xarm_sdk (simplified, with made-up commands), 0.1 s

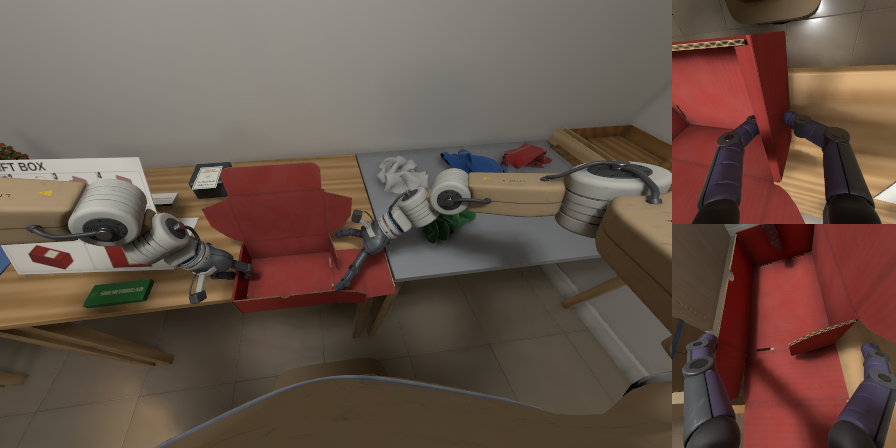R 384 -48 867, -9 76 -64, 96 -10 -25, 126, tips 0 -85 140, 0 95 134. L 383 200 842, 16 -24 -96, 5 97 -23, 4, tips 0 6 143, 0 -15 146. Base. Head -7 51. Camera 97 -9 1370, 63 -8 -78, -12 -99 0
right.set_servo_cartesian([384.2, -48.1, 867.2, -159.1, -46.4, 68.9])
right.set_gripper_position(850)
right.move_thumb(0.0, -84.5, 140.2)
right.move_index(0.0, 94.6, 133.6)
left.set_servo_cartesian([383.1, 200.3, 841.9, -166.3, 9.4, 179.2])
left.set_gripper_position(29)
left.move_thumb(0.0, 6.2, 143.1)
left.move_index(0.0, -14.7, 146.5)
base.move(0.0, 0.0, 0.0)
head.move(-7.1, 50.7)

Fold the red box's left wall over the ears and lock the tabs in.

right.set_servo_cartesian([395.1, -63.8, 872.8, -152.1, -51.4, 64.6])
right.move_thumb(0.0, -82.5, 140.1)
right.move_index(0.0, 82.6, 139.6)
left.set_servo_cartesian([383.1, 200.0, 841.7, -166.3, 9.4, 179.2])
left.set_gripper_position(0)
left.move_thumb(0.0, 0.4, 140.3)
left.move_index(0.0, -4.8, 142.6)
base.move(0.0, 0.1, 0.0)
